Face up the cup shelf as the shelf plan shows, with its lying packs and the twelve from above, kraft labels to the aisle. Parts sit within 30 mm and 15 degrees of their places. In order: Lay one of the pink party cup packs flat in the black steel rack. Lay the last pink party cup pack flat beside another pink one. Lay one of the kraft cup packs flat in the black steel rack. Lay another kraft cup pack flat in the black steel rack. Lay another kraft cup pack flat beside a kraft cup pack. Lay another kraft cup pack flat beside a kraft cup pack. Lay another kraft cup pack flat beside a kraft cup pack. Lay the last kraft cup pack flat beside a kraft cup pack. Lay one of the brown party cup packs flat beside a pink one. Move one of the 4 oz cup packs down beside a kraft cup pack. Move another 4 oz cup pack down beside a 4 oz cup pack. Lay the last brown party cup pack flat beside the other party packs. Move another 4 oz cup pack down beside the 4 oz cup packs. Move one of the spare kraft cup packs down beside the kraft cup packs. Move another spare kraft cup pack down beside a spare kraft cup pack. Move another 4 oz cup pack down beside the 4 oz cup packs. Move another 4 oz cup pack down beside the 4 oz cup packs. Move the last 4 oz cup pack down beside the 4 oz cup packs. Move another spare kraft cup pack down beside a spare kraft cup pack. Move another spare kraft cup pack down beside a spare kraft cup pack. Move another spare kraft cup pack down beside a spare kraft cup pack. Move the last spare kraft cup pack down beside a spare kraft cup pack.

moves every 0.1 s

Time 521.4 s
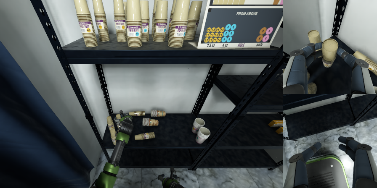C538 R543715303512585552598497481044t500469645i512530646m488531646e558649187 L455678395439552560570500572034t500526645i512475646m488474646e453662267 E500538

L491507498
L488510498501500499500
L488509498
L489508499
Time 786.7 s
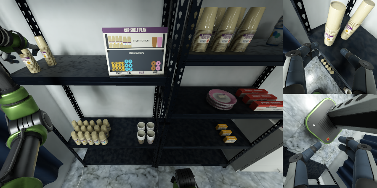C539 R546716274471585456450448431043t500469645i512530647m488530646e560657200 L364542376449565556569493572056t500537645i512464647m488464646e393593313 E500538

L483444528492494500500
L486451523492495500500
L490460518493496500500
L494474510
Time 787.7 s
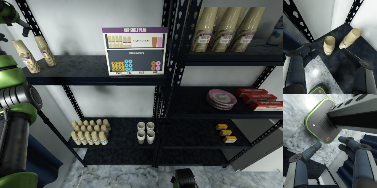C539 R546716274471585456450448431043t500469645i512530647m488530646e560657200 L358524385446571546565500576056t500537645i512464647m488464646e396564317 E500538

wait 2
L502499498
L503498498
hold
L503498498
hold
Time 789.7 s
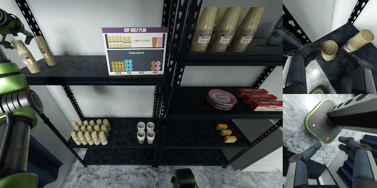C539 R546716274471585456450448431043t500469645i512530647m488530646e560657200 L351534391446571545564500577045t500531645i512469646m488469646e394569316 E500538

Lt500499500i500501500m500501500
Lt500494499i500505499m500505499
Lt500497501i500504501m500504501
hold
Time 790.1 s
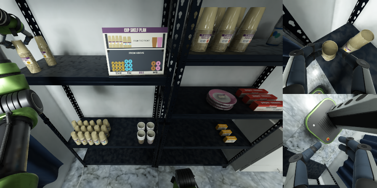C539 R546716274471585456450448431043t500469645i512530647m488530646e560657200 L351534391446571545564500577037t500527644i512473646m488473646e394569316 E500538

Lt500502501i500499501m500499501
Lt500495499i500503499m500503499
Lt500489496i500507497m500507497
Lt500485495i500511497m500511497
hold
Lt500486496i500512497m500512497
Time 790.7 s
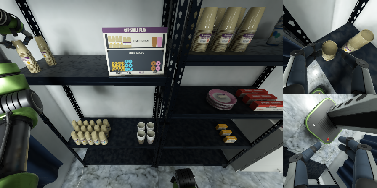C539 R546716274471585456450448431043t500469645i512530647m488530646e560657200 L351534391446571545564500577033t500525644i512475646m488474646e394569316 E500538

Lt500487496
hold
hold
L500489496
L498480490501500500500
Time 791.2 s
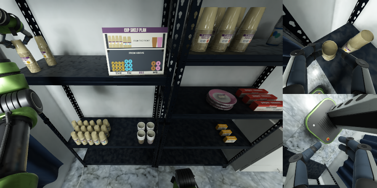C539 R546716274471585456450448431043t500469645i512530647m488530646e560657200 L351533391446571545564500577033t500525644i512475646m488474646e394568316 E500538

L493474475502499499500
L487476459504497498500
L481485445505496498500
L477496438505495498500
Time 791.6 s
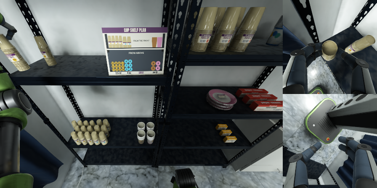C539 R545716274471585456450448431043t500469645i512530647m488530646e560657200 L345526377445570546561496579033t500525644i512475646m488474646e388566312 E500538

L475510438505495498500
L475523442504495498500
L479539453503496499500
L484553466
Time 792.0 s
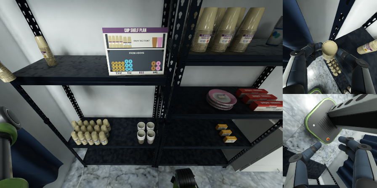C539 R546716274471585456450448431043t500469645i512530647m488530646e560657201 L337535360444568547557491582033t500525644i512475646m488474646e378578303 E500538

L491563479500498500500
L496567489
L501569496
L504569500498499500500
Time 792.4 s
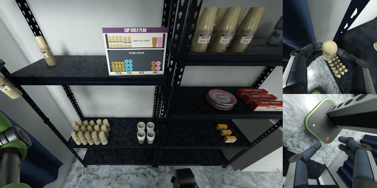C539 R546716274471585456450448431043t500469645i512530647m488530646e560657200 L335558356443568546556491582033t500525644i512475646m488474646e379599297 E500538

L505569502
L506569503498500499500
L507569504498500499500
L508569505498500500500
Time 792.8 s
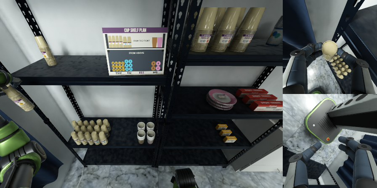C539 R546716274471585456450448431043t500469645i512530647m488530646e560657200 L337582358444570544556492583033t500525644i512475646m488474646e386618293 E500538

L509569508498500500500
L509569510i500510498m500512497
L510568512498499500500
L510567513
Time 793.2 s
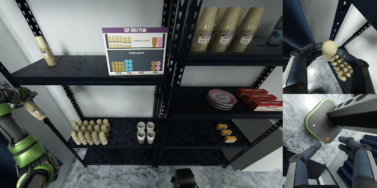C539 R546716274471585456450448431043t500469645i512530647m488530646e560657200 L339605362443571542555494583033t500525644i512475646m488474646e397634287 E500538

L511565515
L511562515499500500500
L510553513499500500500
L508542510
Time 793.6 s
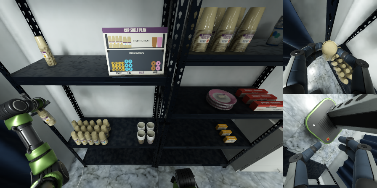C539 R546716274471585456450448431043t500469645i512530647m488530646e560657200 L342626367443571541555495584033t500525644i512475646m488474646e407644282 E500538

L505526506
hold
L502503500
hold
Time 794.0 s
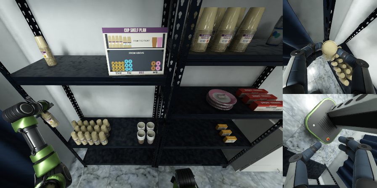C539 R546716274471585456450448431043t500469645i512530647m488530646e560657200 L343631368443571541555495584033t500525644i512475646m488474646e410646280 E500538

hold
hold
B504501500
B515501499
B530501498
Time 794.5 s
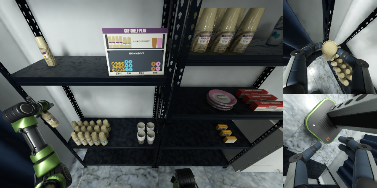C539 R545716275471585456450448431043t500469645i512530647m488530646e560657203 L343631368443571541555495584033t500525644i512475646m488474646e409647283 E500538

B540501498
B541502498
B533501499
L501497496500499501500 B518501499
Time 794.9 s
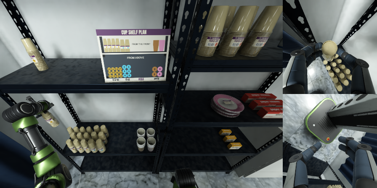C537 R544713278471585456450447431043t500469645i512530647m488530646e559653203 L341629372443572540555496584033t500525644i512475646m488474646e408643282 E500538

hold
hold
hold
hold
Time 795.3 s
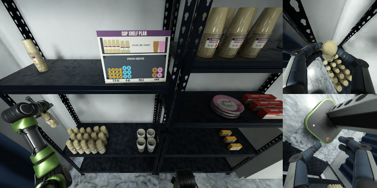C537 R544712277471585457450448431043t500469645i512530647m488530646e559653204 L341627369442571541554496584033t500525644i512475646m488474646e408644283 E500538

hold
hold
hold
hold
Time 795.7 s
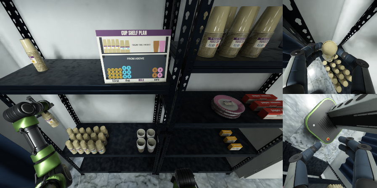C538 R542712277471585456450447431043t500469645i512530647m488530646e556653203 L340628372443571541555496584033t500525644i512475646m488474646e406643283 E500538

hold
hold
hold
hold
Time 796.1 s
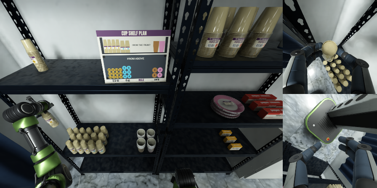C537 R544712277471585456450448431043t500469645i512530647m488530646e559654204 L342628370442571540554496584033t500525644i512475646m488474646e408643283 E500538

L501501500
L501512503
L501526507499499500500
L500542513
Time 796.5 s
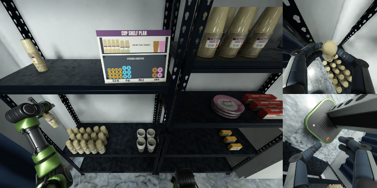C537 R544712277471585456450448431043t500469645i512530647m488530646e559654203 L341631371442571540554496584033t500525644i512475646m488474646e410644282 E500538

L500552516499499500500
L498559517498499501500
L496561515
L491560512498498501500
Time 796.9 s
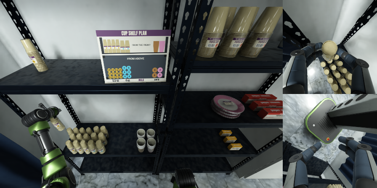C537 R544712277471585456450448431043t500469645i512530647m488530646e559654203 L340650377441572537553498585033t500525644i512475646m488474646e413647280 E500538

L487557508
L485547505499498500500
L485536502
L489522500499499501500
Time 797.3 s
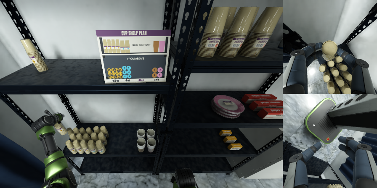C537 R544712277471585456450448431043t500469645i512530647m488530646e559654203 L336668379441573535551500586033t500525644i512475646m488474646e413647280 E500538

hold
L499503499
hold
L501499499
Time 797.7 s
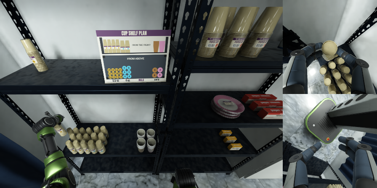C537 R544712277471585456450448431043t500469645i512530647m488530646e559654203 L334671379440572534550501586033t500525644i512475646m488474646e413647280 E500538

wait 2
L501507499
L501515499
L501523498501501501500m500513496
L501527499
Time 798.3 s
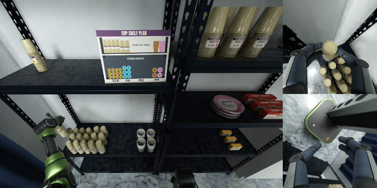C537 R544712277471585456450448431043t500469645i512530647m488530646e559654203 L334675380440572535551501586033t500525644i512475646m488474646e413647279 E500538

L501531498501502501500
L501534499501501501500
L501537498501501501500
L501539499
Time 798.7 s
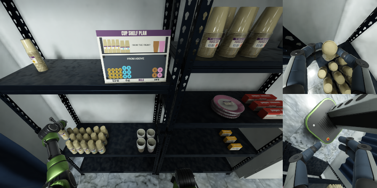C537 R544712277471585456450448431043t500469645i512530647m488530646e559654203 L334687379440571536552501586033t500525644i512475646m488474646e414648278 E500538

L501539499
L501538499
L501537499
L501535499
